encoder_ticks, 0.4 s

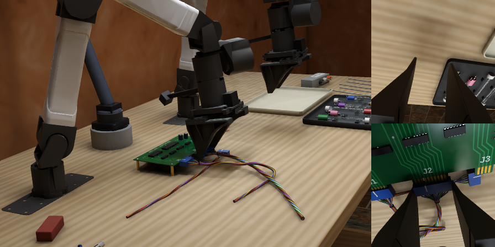R joints 48 16 106 52 98 51, 275 -48 34, 17 -1 -98, 7 100 0, 47. L joints 12 4 102 67 94 8, 329 248 109, 12 5 -99, 6 100 6, 44. Camera 764 -1059 400, -45 85 -27, 89 45 -5
2590,2225,3251,2644,3160,2630,47,2189,2096,3212,2816,3122,2142,44

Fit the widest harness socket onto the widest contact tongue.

2594,2206,3276,2632,3159,2669,37,2189,2096,3212,2816,3122,2142,44
